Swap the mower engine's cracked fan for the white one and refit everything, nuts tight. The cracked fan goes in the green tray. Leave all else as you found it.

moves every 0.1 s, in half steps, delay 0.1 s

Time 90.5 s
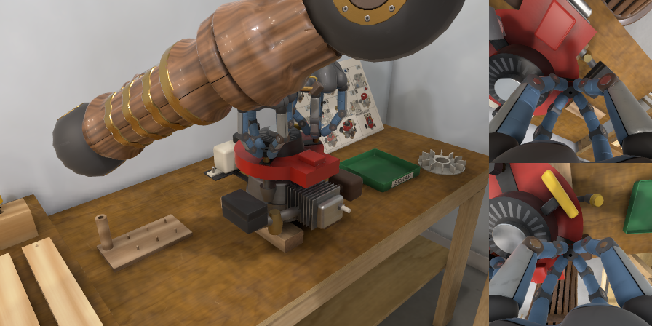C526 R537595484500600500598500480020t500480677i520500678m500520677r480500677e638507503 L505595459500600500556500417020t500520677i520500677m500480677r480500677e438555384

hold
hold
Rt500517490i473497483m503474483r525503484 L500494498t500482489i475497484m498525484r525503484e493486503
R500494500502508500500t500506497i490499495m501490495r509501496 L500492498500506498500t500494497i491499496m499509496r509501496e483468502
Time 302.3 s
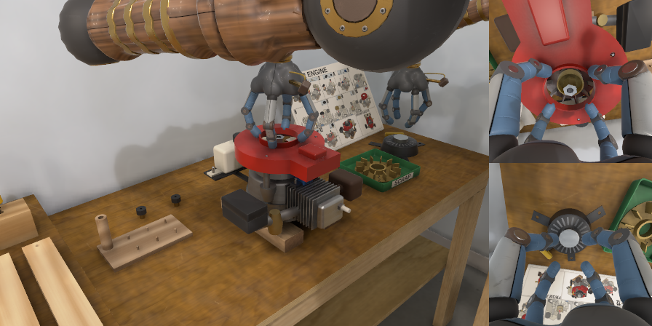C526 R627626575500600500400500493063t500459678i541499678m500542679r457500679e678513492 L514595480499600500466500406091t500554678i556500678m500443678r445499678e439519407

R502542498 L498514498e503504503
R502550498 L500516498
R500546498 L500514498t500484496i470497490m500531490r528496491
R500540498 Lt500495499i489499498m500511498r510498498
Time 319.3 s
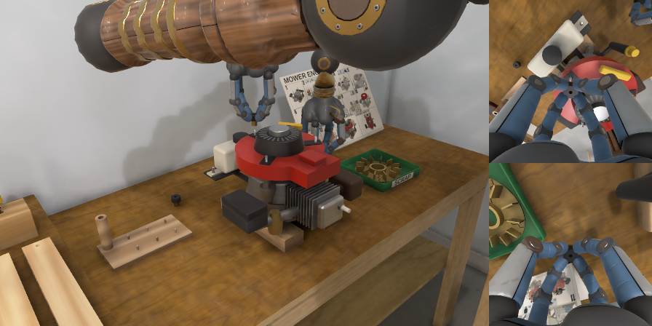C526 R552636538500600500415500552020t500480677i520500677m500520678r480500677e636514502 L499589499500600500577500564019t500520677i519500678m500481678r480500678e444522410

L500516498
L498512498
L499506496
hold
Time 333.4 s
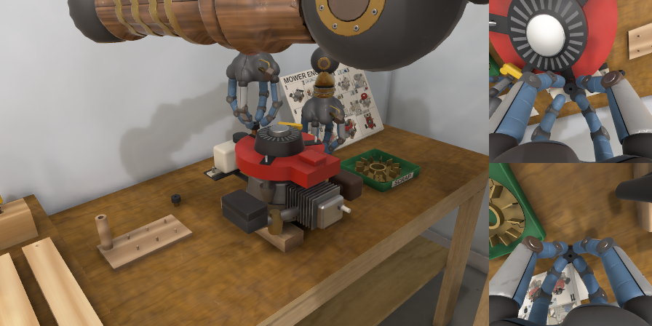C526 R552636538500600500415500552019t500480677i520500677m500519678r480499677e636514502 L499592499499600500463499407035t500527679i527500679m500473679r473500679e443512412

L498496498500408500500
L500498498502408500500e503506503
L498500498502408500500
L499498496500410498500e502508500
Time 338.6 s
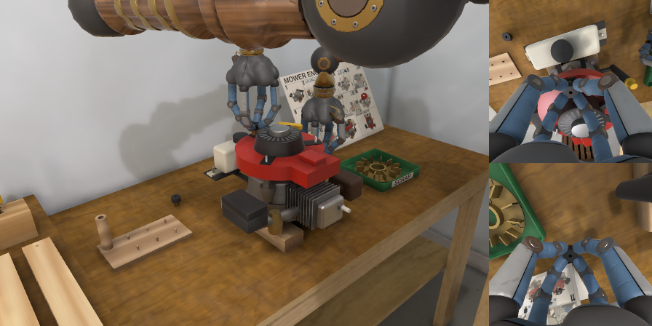C526 R551636538500600500415500552019t500480677i520500677m500519678r480499677e636513502 L499595499500600499539500592020t500520677i519500677m500480677r480500677e443509412

L500492498500490500500t500500499i501500500m500500499r500500499
L498486498500458500500t500501499m500499499r499500499e503494505
L498482498500424500500t500501499i501500499m500499499r499500499e500492500
Rm500465474r529497482 L501484496500410500500t500502500i502500499m500499499r499501499e503500503
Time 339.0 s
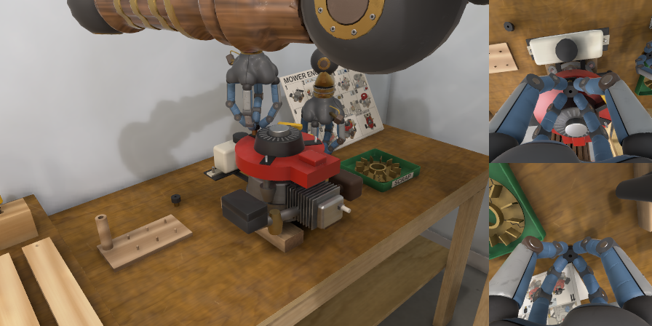C526 R551636538500600500415500553019t500480677i520500677m500519678r480499677e636514502 L499594499500600500517500599024t500522677i521500677m500478678r477500678e443508412

L501492496500408500500e503502503
L501502496500408500500t500503501i504500501m500497501r497500501e503508503
L498502498500408500500t500503501m500496501r497500501
L498498498500408500500t500503501i503500501m500496501r497500501e505506505
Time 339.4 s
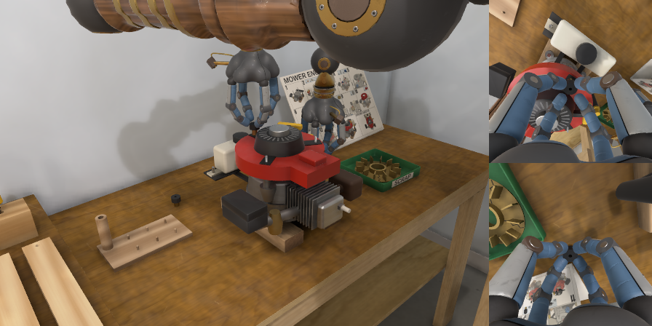C526 R551636538500600500415500552020t500480677i519500677m500519678r480499677e636514502 L499592499500600500449500586028t500524677i524500677m500476677r476500677e443508412

L501498496500408500500i503500501m500497501r498500501
L501498496500408500500t500502501i502500501r498500501e505504505
L501498496500408500500
L500498498500408500500i501500501e503504503
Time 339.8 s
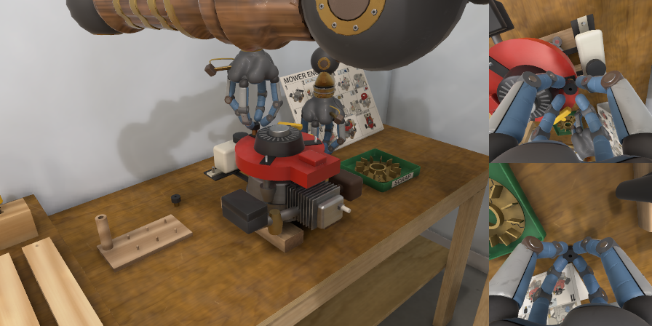C526 R552636538500600500415500552020t500480677i519500677m500519678r480499677e636514502 L499592499500600500405500531034t500527679i527500678m500473678r473500679e443509412

L500498498500408500500
L498498498500410500500e503506503
L499498496500410500500
L499498496500408500500e505506505
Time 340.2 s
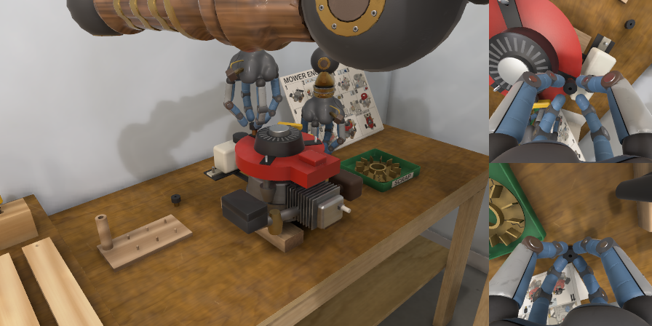C526 R551635538500600500415500553020t500480677i519500677m500519678r480499677e636514502 L499592499500600500408500462035t500527679i528500679m500473679r473500679e443509412

L500498498500408500500
L500498498500408500500e503506503
L501500496500408500500
L498498498500408500500e503504503
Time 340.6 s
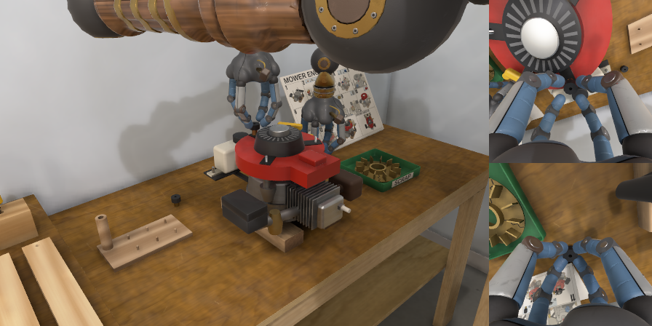C526 R551636538500600500415500552020t500480677i519500677m500519678r480499677e636514502 L499592499500600500455500411035t500527679i528500679m500473679r473500679e443510412

L498498498500408500500
L498498498500408500500
L501500496500408500500e502508500
L500498498500408500500
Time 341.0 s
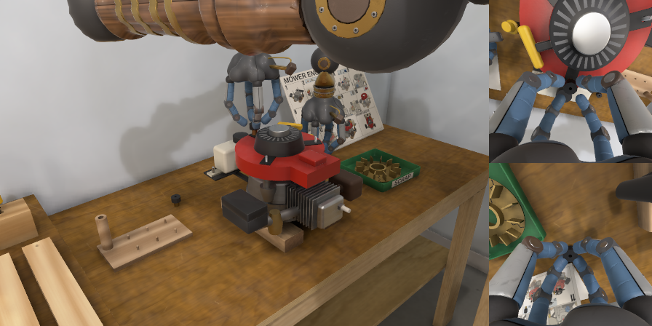C526 R552636538500600500415500552020t500480677i519500677m500519678r480499677e636514502 L499592499500600499525500403035t500527679i528500679m500473679r473500679e443511412

L500496498500408500500e502506500
L499498496502408500500
L499498496502408500500e503508503
L501498496500408500500
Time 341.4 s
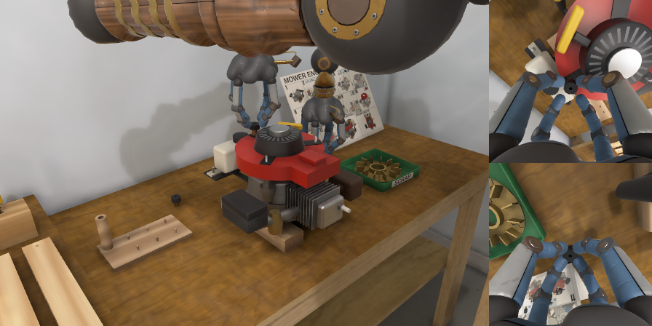C526 R552636538500600500415500553020t500480677i519500677m500519678r480499677e636514502 L499592499499600500582500443035t500527679i528500679m500473679r473500679e443512412

Ri467504477r529497481 L500498498500410500500e505510503
L498500498500410500500e503508503
L498500498500408500500
L498508498500408500500e502512500
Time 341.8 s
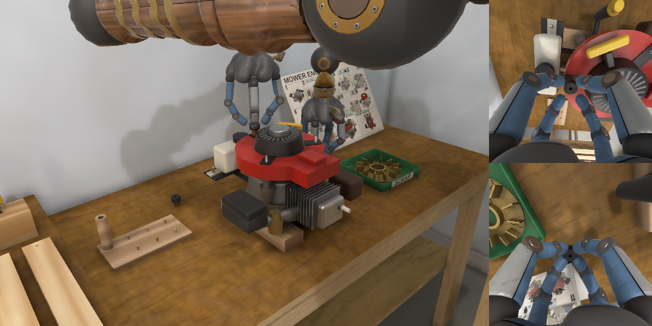C526 R552636538500600500415500552020t500480677i519500677m500519678r480499677e636513502 L499592499500600499599500510035t500527679i528500679m500473679r473500679e443513412

L500514498502414500500t500497500i497500500m500502500r502500500e504516501
L501510496502448500500t500492500i491500500m500508500r508500500e504516501
L501504496500492500500t500493500i494500500m500506500r506500500e503502503
L499502496500540500500t500493496i489500494m500511495r510500495e503496505
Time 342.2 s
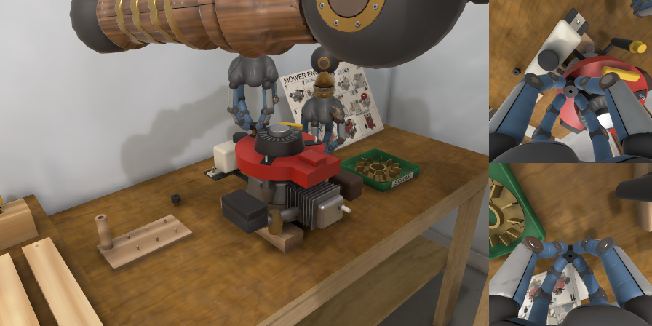C526 R551636538500600500415500552020t500480677i519500677m500519678r480499677e636513502 L499594499500600500583500556026t500522679i523500679m500477679r478500679e443515411

L498498498500576500500t500487491i480500487m500520488r520500488
L498498498500590500500t500480487i471501481m500528481r529499481
L500496498500592500500t500479487i470501480m501530480r531499479e503494503
L500494498500592500500t500477486i468501478m501532478r534498477
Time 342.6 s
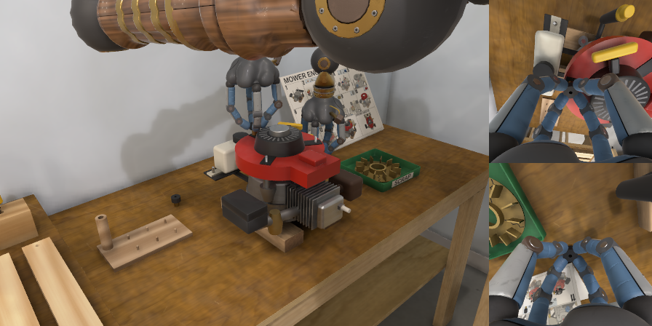C526 R552636538500600500415500553020t500480677i519500677m500519678r480499677e636514502 L499595499500600499600500503020t500520677i519499677m499481677r480501677e443515412

L498494498500592500500e505496505
L498494498502592498500
L498494498502592500500i468502478m502532478e502492502
L498494498500592500500
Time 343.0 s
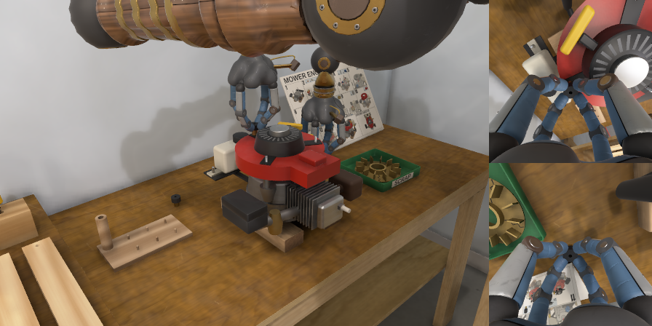C526 R552636538500600500415500552020t500480677i519500677m500519678r480499677e636513502 L499595499500600500578500437019t500520677i519499677m499481677r480501677e443514411

L498494498500592500500e505498505
L498494498500592500500
L498494498500592500500e505496505
L498494498500592500500
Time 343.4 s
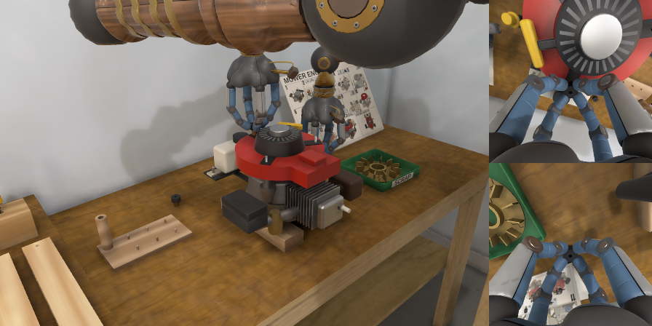C526 R552636538500600500415500552020t500480677i519500677m500519678r480499677e636513502 L499595499500600499517500402019t500520677i520500677m500481677r481501677e443512412

L498494498502592500500e502494502
L498494498502592500500
L498494498500592500500e507496508
L498494498500592500500
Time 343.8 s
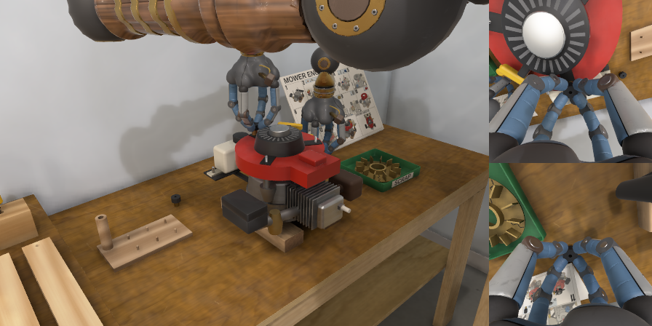C526 R552636538500600500415500553020t500480677i519500677m500519678r480499677e636514502 L499595499500600500449500414019t500520677i520500677m500481677r481501677e443511412

L498494498500592500500e505500505
L498494498500592500500
L498494498502592500500i468503478r533498477e502496502
L498494498502592500500
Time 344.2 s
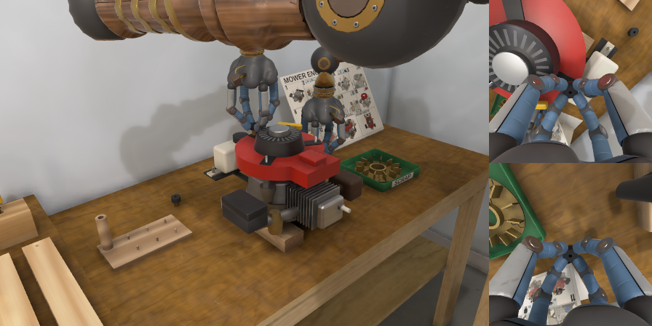C526 R552636538500600500415500552020t500480677i519500677m500519678r480499677e636513502 L499595499500600500405500469019t500519677i520500677m500481677r481500677e443511412

L498494498500592500500e505498505
L498494498500592500500
L498494498502592500500e505498505
Ri468504478m499464474r530497481 L498494498502592500500
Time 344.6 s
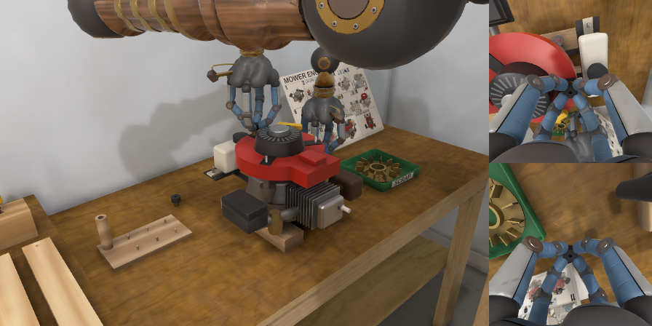C526 R552636538500600500415500552020t500480677i519500677m500519678r480499677e636513502 L499595499500600500408500538019t500519677i520500677m500480677r481500677e443510412

L498494498500592500500e507498508
L498494498500592500500
L498494498502592500500e502498502
L498494498502592500500
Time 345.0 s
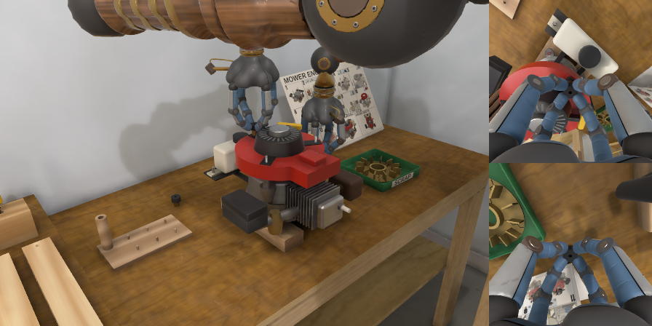C526 R552636538500600500415500552019t500480677i519500677m500519678r480499677e636513502 L499595499501600500455500589019t500519677i520500677m500480677r481500677e443509412

L498494498500592500500e503500503
L498494498500592500500
L498494498502586500500i468504479r534498476e507498508
L498494498502554500500
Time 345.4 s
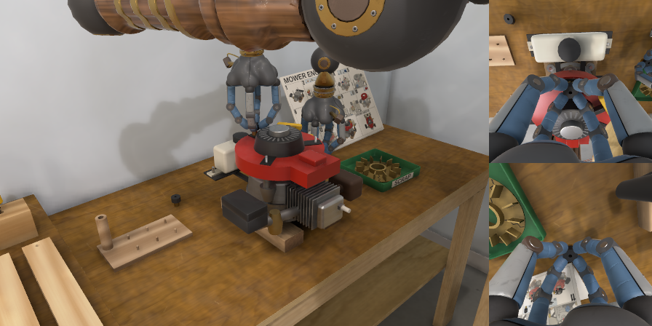C526 R552636538500600500415500553019t500480677i519500677m500519678r480499677e636513502 L499595499500600500524500597019t500519677i520500677m500480677r481500677e443509412

L498494498500518500500
hold
hold
Lt500483490i475503485m501525485r526498483
L498492498500490500500t500494497i491501496m500509496r510499495
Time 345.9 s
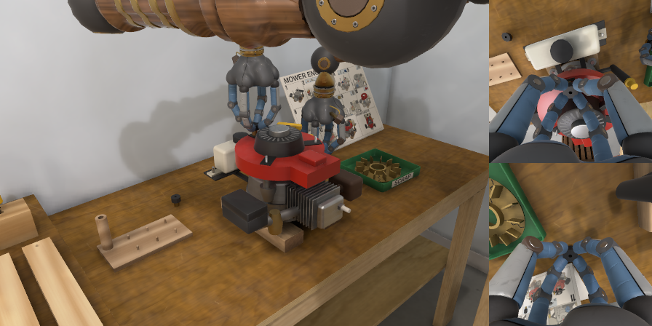C526 R552636538500600500415500552019t500480677i519500677m500519678r480499677e636513502 L499595499500600499539500592019t500519677i519500677m500480677r481500677e443508412

L498484498500456500500t500501500i501500500m500499500r499500500
L498476498502422500500t500501500e502494502
L501478496502408500500t500501499i501500499m500499499r499500499e502492502
L501492496500408500500t500502500i503500500m500499499r499501499e505502505
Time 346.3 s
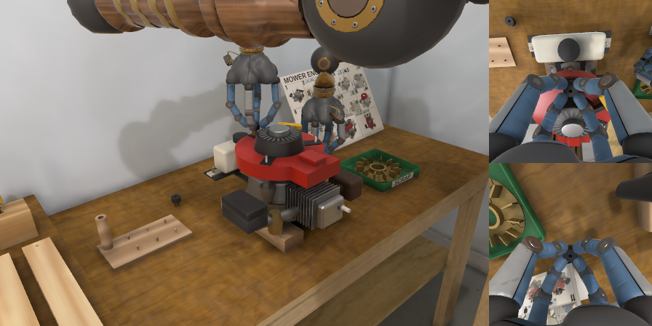C526 R551636538500600500415500552019t500480677i519500677m500519678r480499677e636513502 L499593500500600500509500600023t500521678i521500678m500478678r478499678e443507412

L501500496500408500500t500504501i505500501m500496501r496500501e505506505
L500500498500408500500t500504501i505500501m500495501r495500501
L498500498500408498500t500504501m500496501r496500501e505506505
L499500496500408498500i502500501m500497501
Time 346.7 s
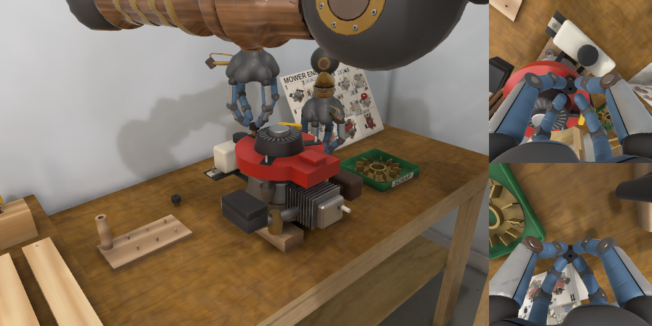C526 R551636538500600500415500552019t500480677i519500677m500519678r480499677e636514502 L499592499500600500441499581029t500524678i525500678m500476678r476500678e443507412

L499498496500408500500e507504508
L501500496500408500500
L500496498500408500500e507504508
L501498496500408500500
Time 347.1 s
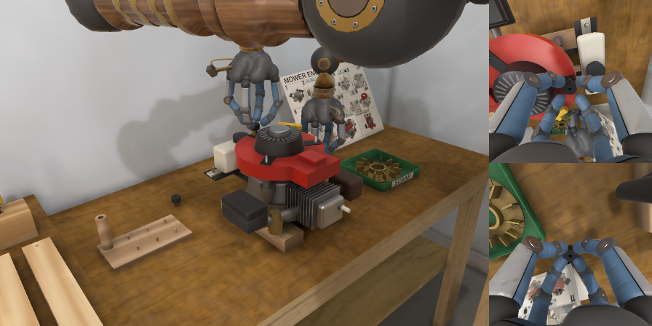C526 R551636538500600500415500552019t500480677i519500677m500519678r480499677e636514502 L499592499500600501403500523034t500527679i527500679m500473679r473500678e443508412

L501498496500408500500e505504505
L500498498500408500500
L500498498500408500500e503504503
L498498498500408498500
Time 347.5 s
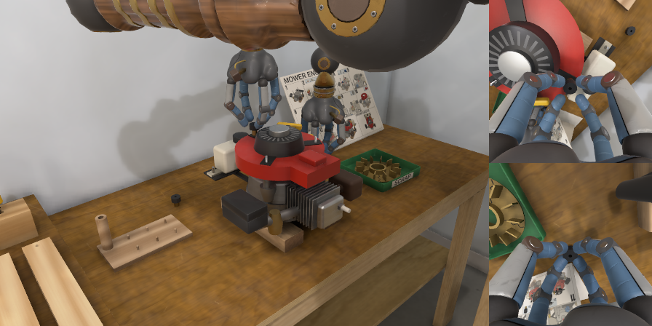C526 R551636538500600500415500552019t500480677i519500677m500519678r480499677e636514502 L499592499499600500412500453034t500527679i527500679m500473679r473500678e443508412

L498498498500408498500e503502503
L501498496500408500500
L501498496500410500500
L501500496500410500500e505510505
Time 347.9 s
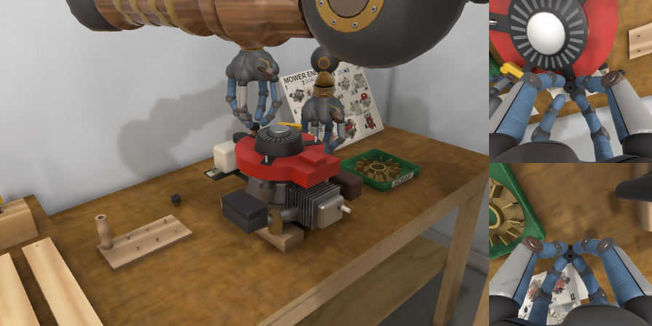C526 R551635538500600500415500552019t500480677i519500677m500519678r480499677e636513502 L499592499500600500464500407034t500527679i527500679m500473679r473500678e443507412

L498498498500408500500
L498498498500408500500e505504505
L498498498500408500500
L500498498500408500500e502506500
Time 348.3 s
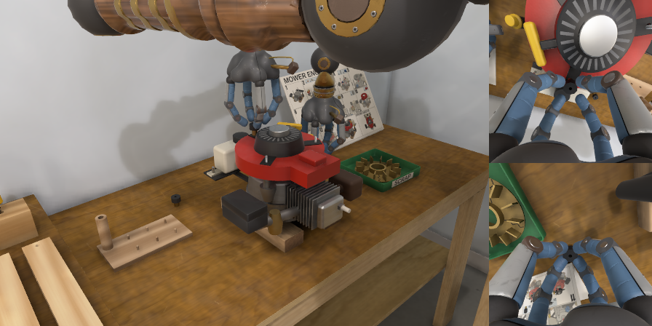C526 R551636538500600500415500552019t500480677i519500677m500519678r480499677e636514502 L499592499499600500533500406034t500527679i527500679m500473679r473500678e443509412

L501498496500408500500
L498498498500408500500e503506503
L500498498502408500500
L501498496502408500500e503508503
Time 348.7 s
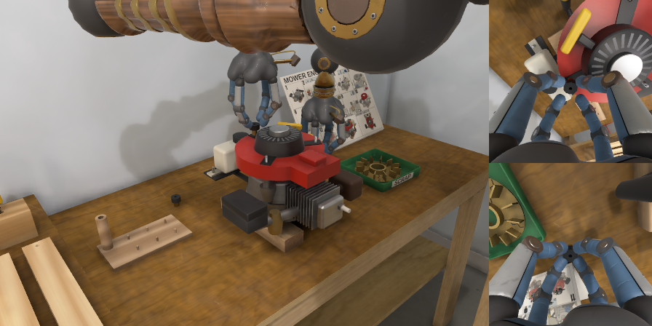C526 R551635538500600500415500553019t500480677i519500677m500519678r480499677e636514502 L499592499500600499587500450034t500527679i527500679m500473679r473500678e443509412

Ri468503478m500464473r530498480 L499498496500408500500e503506503
L498500498500408500500
L498510498500408500500e503512503
L498516498502416500500t500498500i497500499m500502500r502500500e503512503
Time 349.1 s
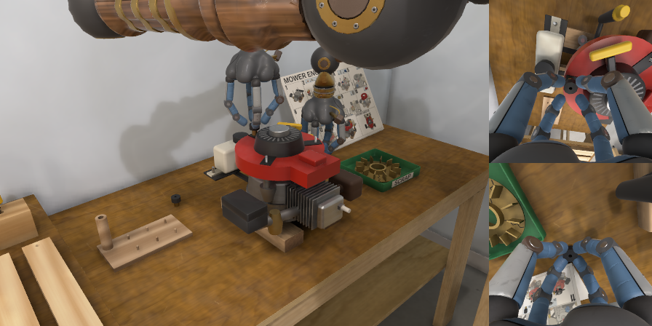C526 R552636538500600500415500552019t500480677i519500677m500519677r480499677e636514502 L499592499500600499598500519034t500527679i527500679m500473679r473500678e443511412

L500512498502450500500t500492500i491500499m500508500r507500500
L501502496500492500500t500495500i497500499m500504500r503500500
L501500496500540500500t500494497i490500495m500510495r508501496
L499500496500576500500t500488492i480500488m500519488r519500488e503502503
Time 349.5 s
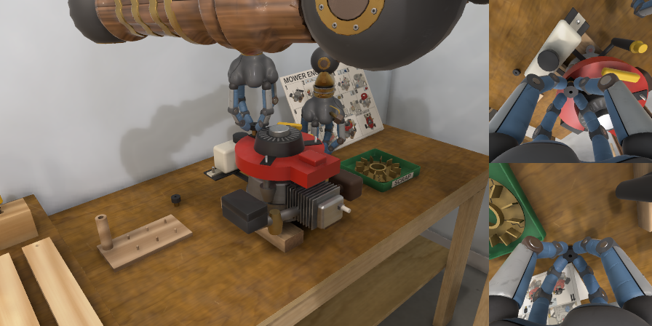C526 R551636538500600500415500552019t500480677i519500677m500519677r480499677e636514502 L499595499500600499584500555025t500522679i522500679m500478679r478500678e443512412

L499498496500590500500t500480487i470500481m500529480r529499480
L500496498500592500500t500478486i468500478m500531478r532499478e505498505
L501496496500592500500t500479486e505496505
L499494496500592500500r531498479
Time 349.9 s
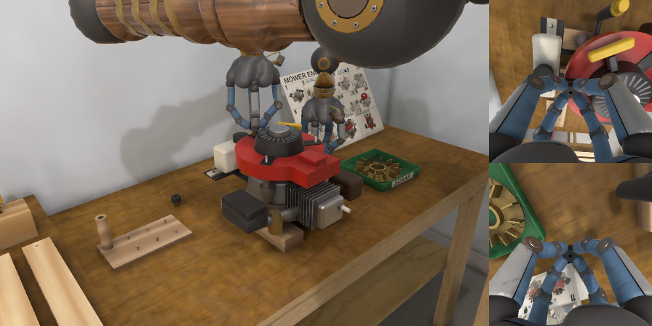C526 R552636538500600500415500552019t500480677i519500677m500519677r480499677e636513502 L499595499500600499599500485020t500520677i519500676m499481676r480501676e443511412

L499496496500592500500m501530479e505498505
L499494496500592500500i469501479
L498494498500592500500e505498505
L498494498500592500500
